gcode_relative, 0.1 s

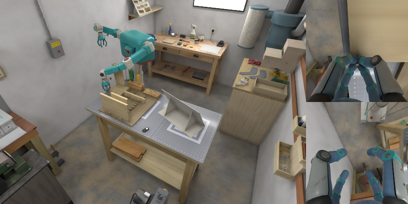R 307 -280 1319, -1 -1 -100, 72 70 -1, 56, tips 0 -34 123, 35 0 123, 0 35 123, -34 0 123. L 559 156 996, -1 8 -100, -88 47 5, 1, tips 0 8 122, 7 0 122, 0 -7 122, -8 0 122. Base. Camera 1229 1670 2123, -52 -58 -63, -75 67 0

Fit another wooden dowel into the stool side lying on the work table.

T2 G91 G1 X0.0 Y0.0 Z0.0 A0.0 B0.2 C-0.2 S0.0
T2 M100 (thumb) 0.0 1.1 1.3
T2 M100 (index) 1.4 0.0 1.3
T2 M100 (middle) 0.0 -2.1 2.1
T2 M100 (ring) -1.4 0.0 1.3
